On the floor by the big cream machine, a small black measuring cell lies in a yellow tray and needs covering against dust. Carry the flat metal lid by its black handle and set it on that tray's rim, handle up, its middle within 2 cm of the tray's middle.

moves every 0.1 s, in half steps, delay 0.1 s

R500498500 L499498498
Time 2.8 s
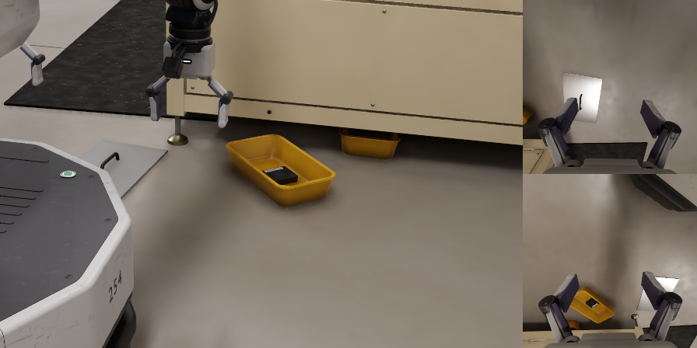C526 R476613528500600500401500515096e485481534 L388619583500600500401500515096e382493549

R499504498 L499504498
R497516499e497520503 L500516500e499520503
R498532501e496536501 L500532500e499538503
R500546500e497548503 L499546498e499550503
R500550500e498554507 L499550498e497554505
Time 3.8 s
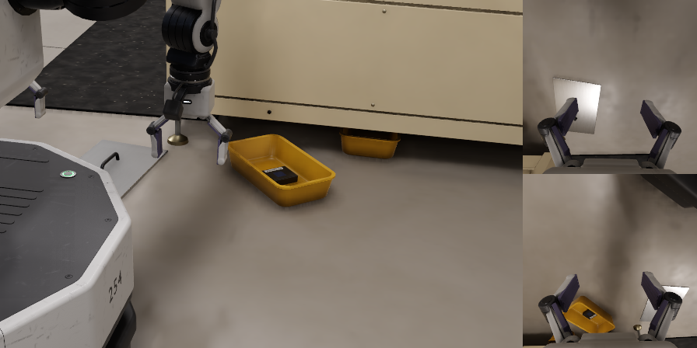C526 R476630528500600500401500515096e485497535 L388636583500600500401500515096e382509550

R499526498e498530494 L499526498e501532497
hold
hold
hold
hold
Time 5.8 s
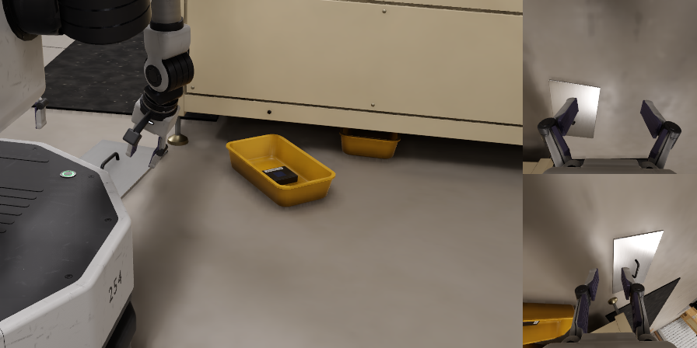C526 R449652582471589534410462523038e462525546 L388640583500600500401500515096e382515549

R452526593505500528500
R453526590504500526493
R456524585505500522500
R462522577504500518497
R473516559502502514500
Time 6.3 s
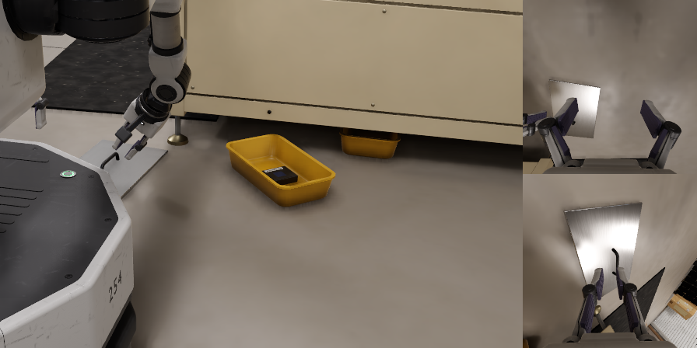C526 R436660605452580536421443522019e461545548 L388640583500600500401500515096e382515549

R481510540501502508500
R492504520
R498500507503500501500
hold
hold
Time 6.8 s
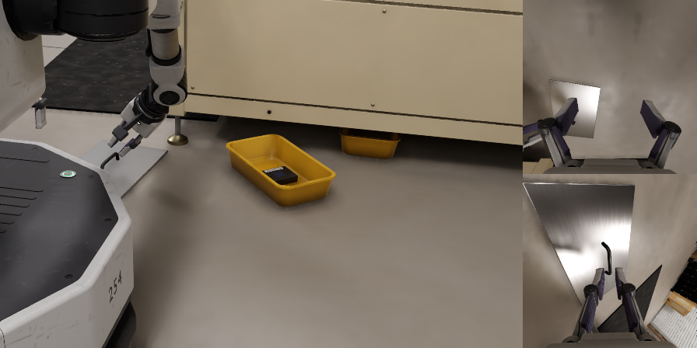C526 R433662612448577536424439522018e460555548 L388640583500600500401500515096e382515549

hold
R500496500
hold
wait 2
R489512506
R481526512
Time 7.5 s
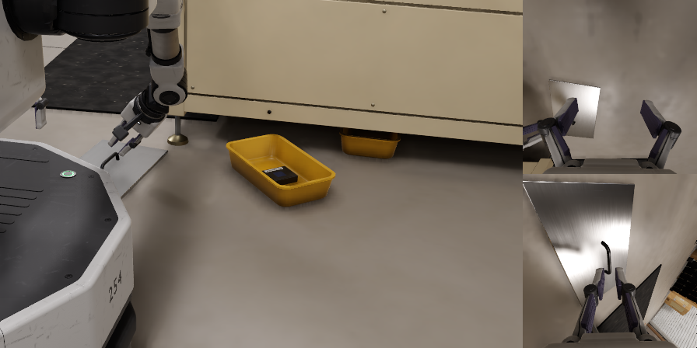C526 R433662613448577537424439522018e460555548 L388641583500600500401500515096e382515549

R476534516
R476532516501502502500
R480528515
R485522511
R492512507502500499500
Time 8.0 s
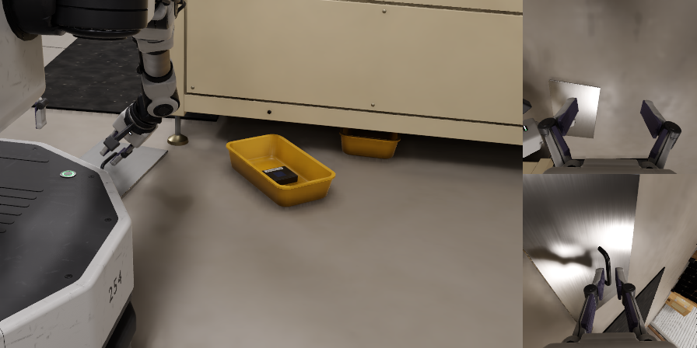C526 R427670617448577536425438522018e457569545 L388641583500600500401500515096e382515549

hold
hold
hold
R499498498500500500482
hold
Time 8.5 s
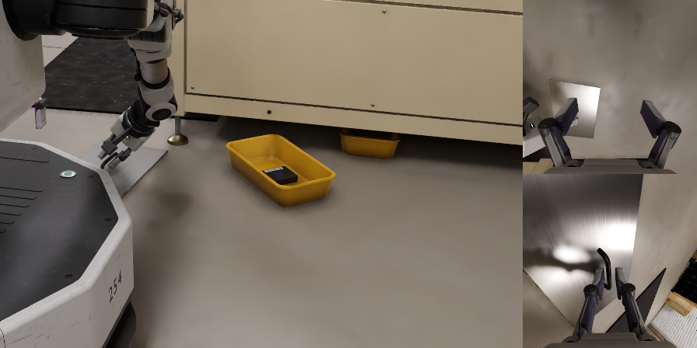C526 R426672618448577537425438522018e457572544 L388641583500600500401500515096e382515549

hold
hold
R501486497
R501468497
R506448500500506500500
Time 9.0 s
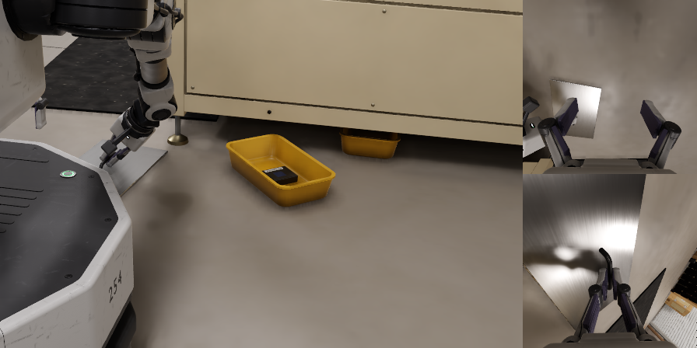C526 R426672617448577537425438522007e457571544 L388641583500600500401500515096e382515549

R518432498500514500500
R528432497500520500500
R533450498499524498500
R530470497500522500500
R524482497500516500500
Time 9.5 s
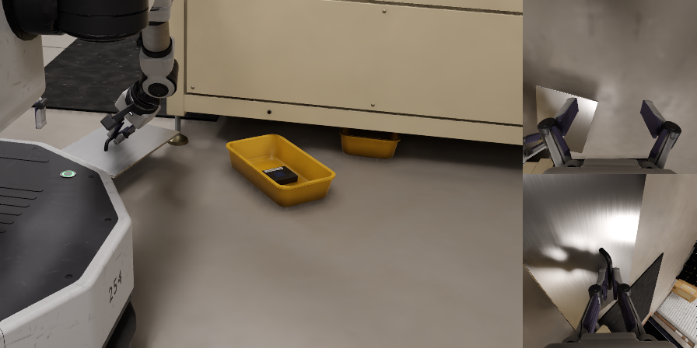C526 R432658617454577544428438533007e457551548 L388641583500600500401500515096e382515549

R514490498500510500500
R506496498
hold
hold
R510496499500508500500
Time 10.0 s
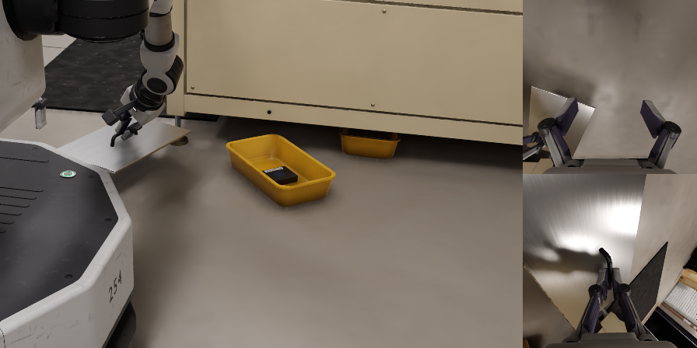C526 R435656617458577548431438538007e458547548 L388641583500600500401500515096e382515549

R521496500500516500500
R534496500500524500500
R543496497500532500500
R549496497500536500500
R549498497500538500500
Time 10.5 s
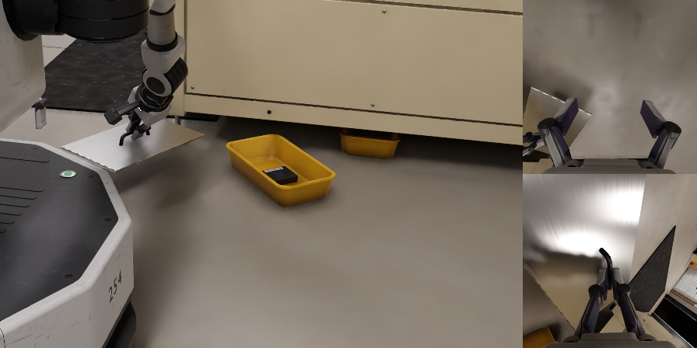C526 R442656617466577554439438550007e459545548 L388641583500600500401500515096e382515549

R551498496500538500500
R551498496499538498500
R551496496499538498500
R551496496500540500500
R551498496502540499500
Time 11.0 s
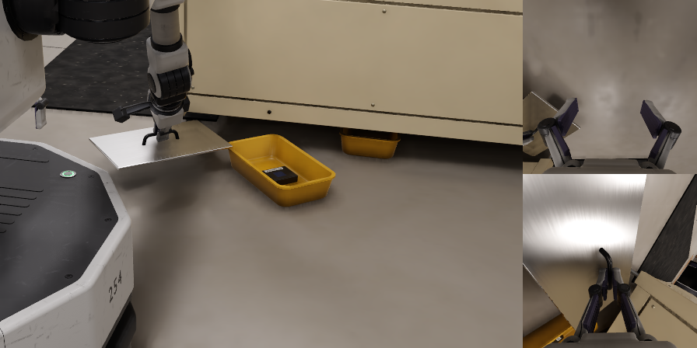C526 R456656616487577562460439568007e461542548 L388641583500600500401500515096e382515549

R551498496502538499500
R551496496499538498500
R552496498499540498500
R552496498502540499500
R551496496502538499500
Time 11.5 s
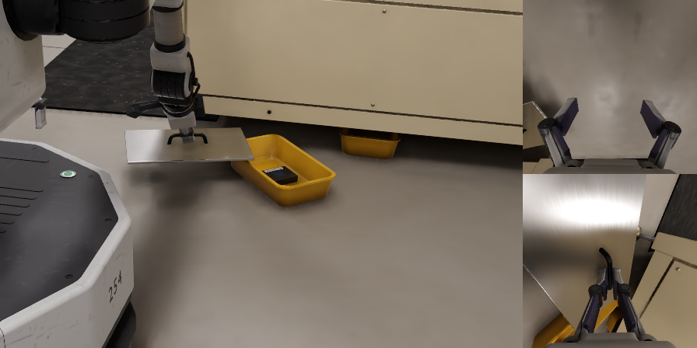C526 R470656615510577563487439578007e462542548 L388641583500600500401500515096e382515549

R551496496500538500500
R551496496500540500500
R551496494501538497500
R551496494501538497500
R551496494500538500500
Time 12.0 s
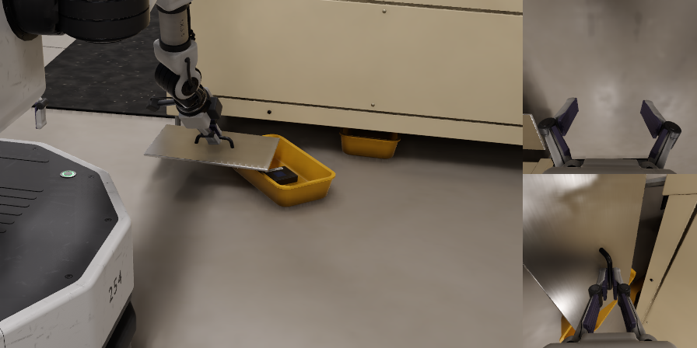C526 R484656614531577555515439577007e464543548 L388641583500600500401500515096e382515549

R551496496500540500500
R551496496501540497500
R551496496501538497500
R551496496502538499500
R551496496502538499500
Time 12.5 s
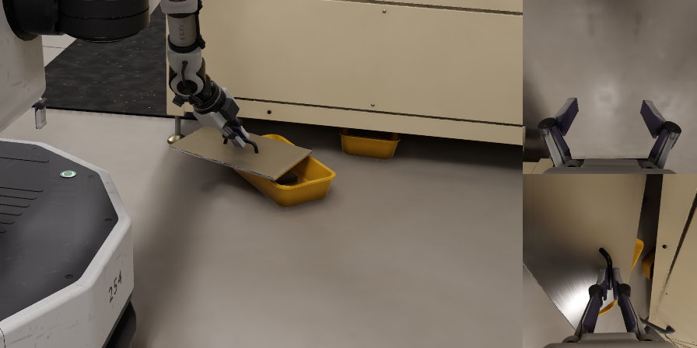C526 R497656613549577540541439568007e466547548 L388641583500600500401500515096e382515549

R551498494499538498500
R549498495499538498500
R544502494502536499500
R541504495502530499500
R532506496502522499500
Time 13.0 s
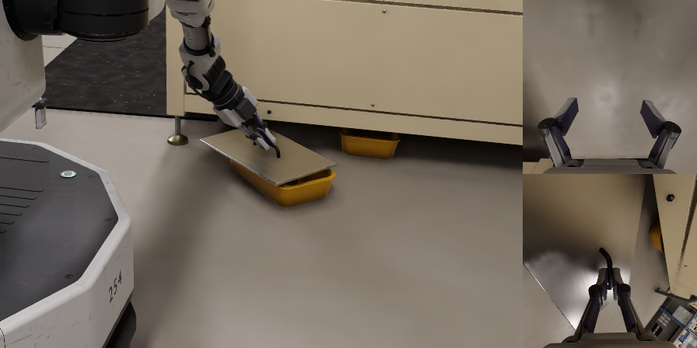C526 R511656612560577521562439549007e470557547 L388640583500600500401500515096e382515549

R518506498502514499500
R508504498
R501500497499502498500
R500496500
hold
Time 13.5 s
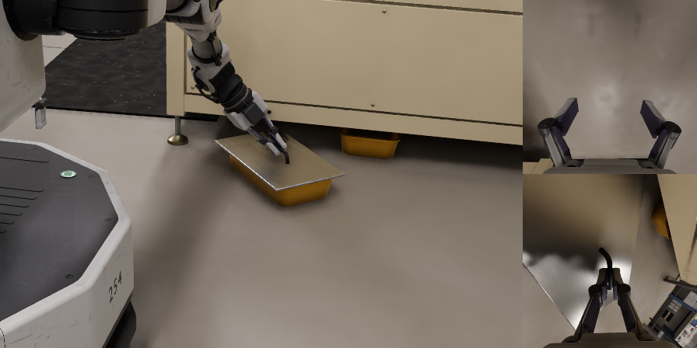C526 R516658611562577513567439541007e472565545 L388640583500600500401500515096e382515549

hold
R499496498
R499498498500500500511
hold
hold
hold
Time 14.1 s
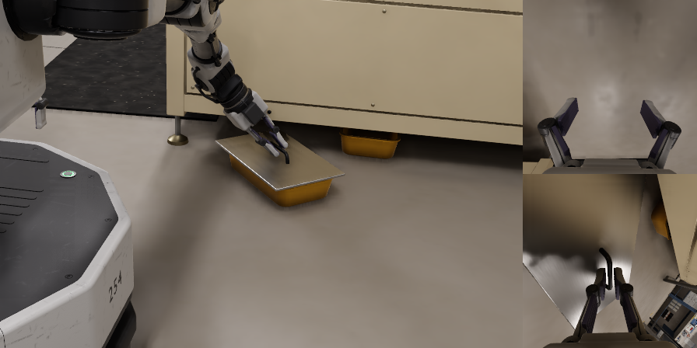C526 R516659611562577513567439541018e472565545 L388640583500600500401500515096e382515549

R497496499
R491484497
R479468494502500499508
R470444493
R465430490500500500534
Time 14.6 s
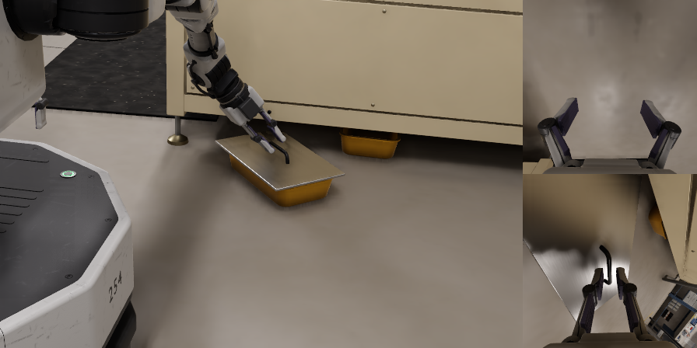C526 R513654611562577514567438541026e471560546 L388641583500600500401500515096e382515549

R467424489
R470430493498502501540
R477446495498502501540
R486462494
R492480496
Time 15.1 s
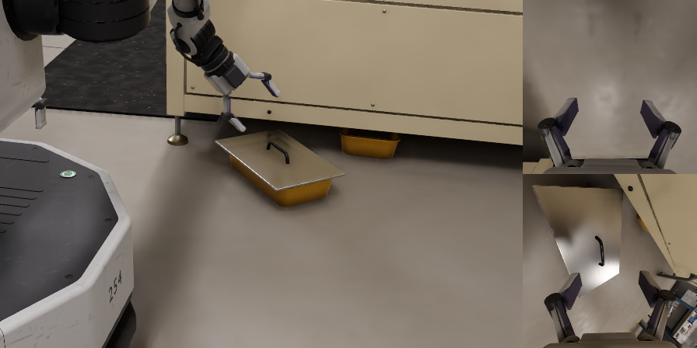C526 R505638609562577514567438541096e466539548 L388641583500600500401500515096e382515549

hold
hold
hold
hold
hold
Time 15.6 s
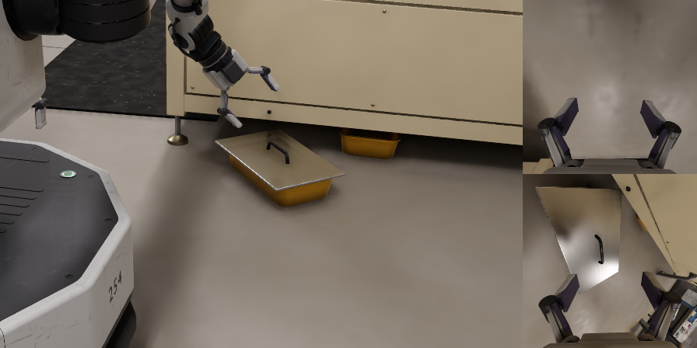C526 R505636609562577513567438541096e465537548 L388641583500600500401500515096e382515549

hold
hold
hold
hold
hold
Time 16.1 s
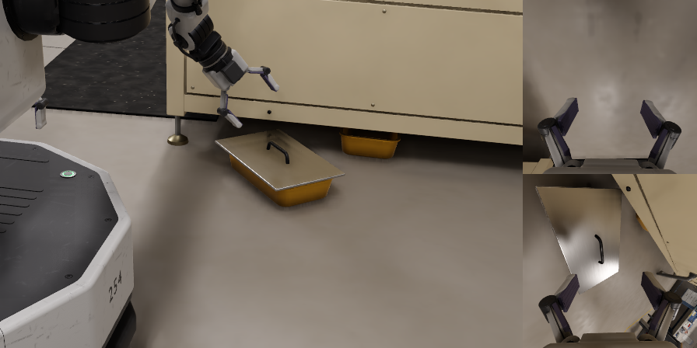C526 R505636609562577513567439541096e465537548 L388641583500600500401500515096e382515549

done
